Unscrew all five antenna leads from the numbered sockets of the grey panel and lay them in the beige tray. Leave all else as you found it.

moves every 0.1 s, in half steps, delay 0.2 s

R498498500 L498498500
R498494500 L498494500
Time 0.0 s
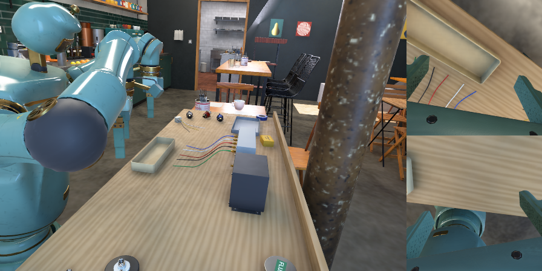C520 R455563395500600501518501402110e459529327 L456562474500600499481501598110e423513537

R498484500e490480498 L498484500e489474496
R496472499500500498500e482460496 L496470499500500498500e479452491
R494458499e478448495 L494456499e477444491
R496448499e478444497 L496448499e478442489
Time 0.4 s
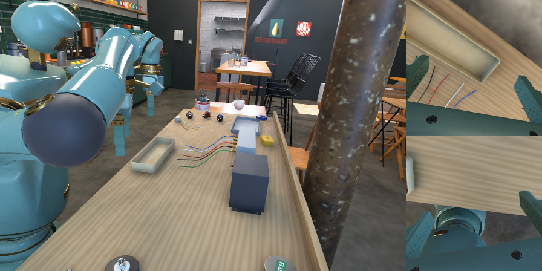C520 R455560395500600501518501402110e458528326 L456560473500600499481501598110e422511537

R498448500e480444500 L500448502e478442489
R500454500e482448498 L500454500e482448490
R498458500e484452499 L498458500e486454491
R498458502e484454499 L498458500e487456493
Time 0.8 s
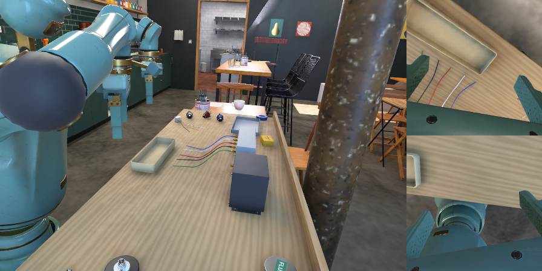C520 R454550395501600501518501402110e453516326 L456549473501600499481501598110e417498534

R498458500e484454501 L500458500e487456493
R500462500e486456499 L500462500e488456491
R500462500e486456499 L498462500e489458494
R500458500e485452501 L500458500e489456494
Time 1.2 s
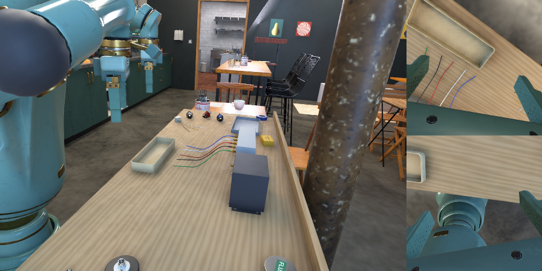C520 R454541395501600501518501402110e450505325 L456540473501600499481501598110e414488533

R500454500e484448501 L500454500e488452491
R500458500e485452501 L500458500e490454492
R500460500e487454501 L500460500e490456492
R500464500e487456501 L500464502e491460492
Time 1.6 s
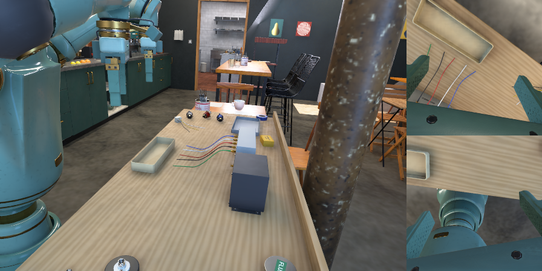C520 R454532395501600501518501402110e447495325 L456531473501600499481501598110e411478531

R502470500e490462500 L502472502e495464495
R502484500500500500500e494472501 L502484500500500500500e499474496
hold
L500502500
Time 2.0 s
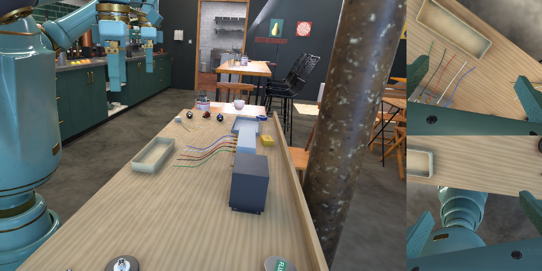C520 R455525395501600501518501402110e444486325 L456524474501600499481501598110e410470529

hold
R498496500500500500500 L498496500500500500500
hold
B500502498
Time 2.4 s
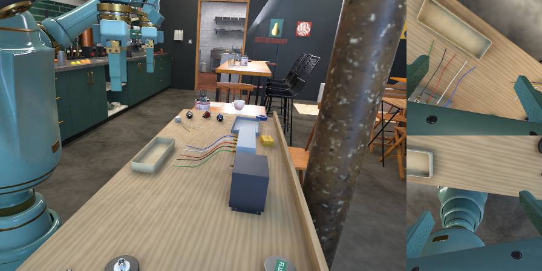C520 R455525395500600501518501402110e444484325 L457524474500600499481501598110e410469529

B500508490
B501516478
B501525466
B501533455
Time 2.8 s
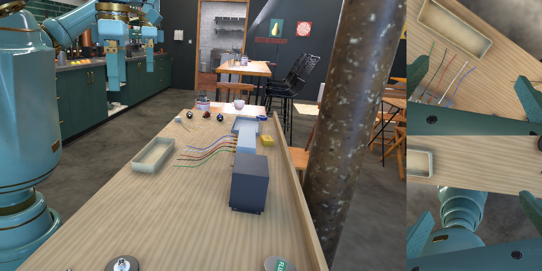C520 R454525395500600501516501401110e442484326 L457524473500600499483501599110e411468530

B502541445
B504547438
B504552430
L502500502 B505557424
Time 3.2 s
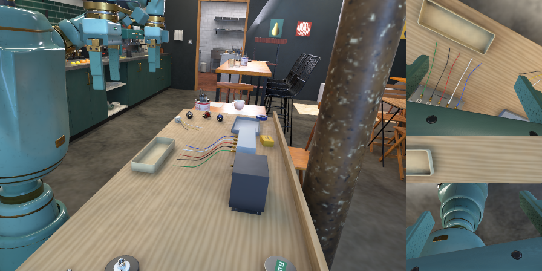C520 R447525396500600501502501400110e427484329 L461524474500600499497501600110e422468535

B505558423
B505558423
B505558423
B504555427
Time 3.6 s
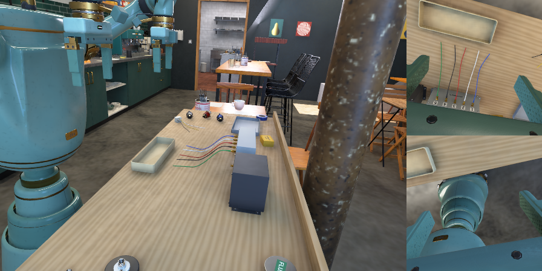C520 R437525401501600501480501402110e404484339 L469524473500600499520501598110e444468541

B503550433
B503544440
B503538449
B502530461
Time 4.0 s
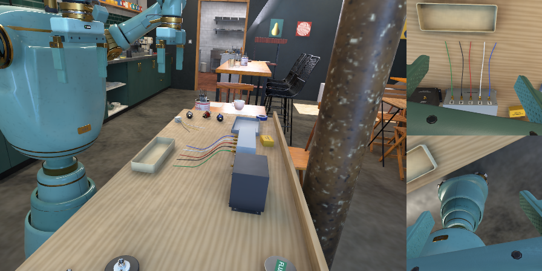C520 R429525407501600500459501409110e383484354 L475524471500600499540501592110e466468543

B501522472
B500511485
hold
hold
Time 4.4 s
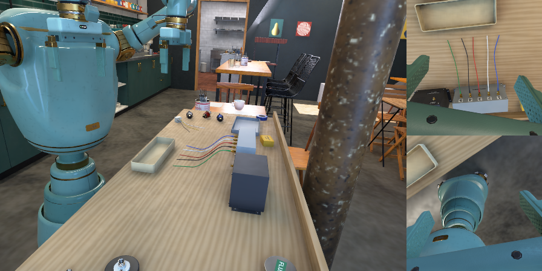C520 R426525411501600500450500414110e372484365 L478524469500600499550501587110e479468541

hold
hold
hold
hold
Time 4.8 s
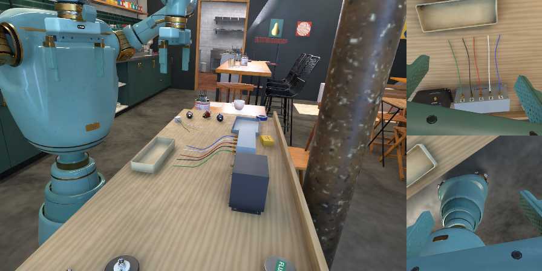C520 R426525410501600500450501414110e372484365 L478524469500600499550501587110e479468541

hold
L502502500500508500460
R498498500 L506508501502520502460
R499500496 L512516503502540502460
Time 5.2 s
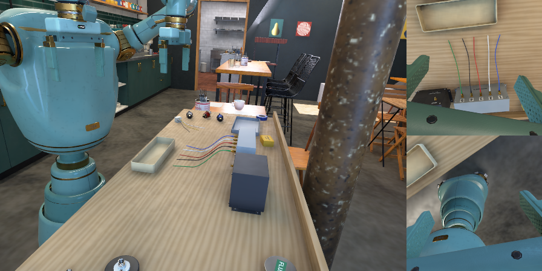C520 R425525410501600500450501414110e372484365 L478524469500600499551501586109e479468541

R500500492 L518522502503558505460
R498500491 L522528501507572506461
R498498491 L524532501511582506500
R498498489 L526534502513584505500
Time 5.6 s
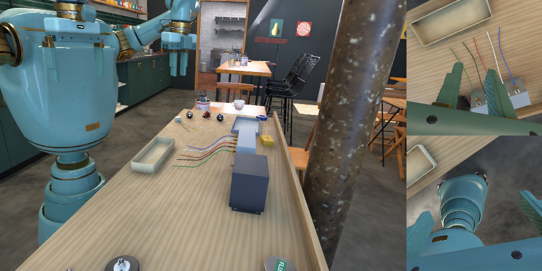C520 R425525409501600500450501414110e371485365 L482528469497600502577501564017e482474541

R498498489 L528534504515584505500
R496500491 L527534506518584502500
R498500491 L528536504519586498500
R498498489 L530538504522584494500
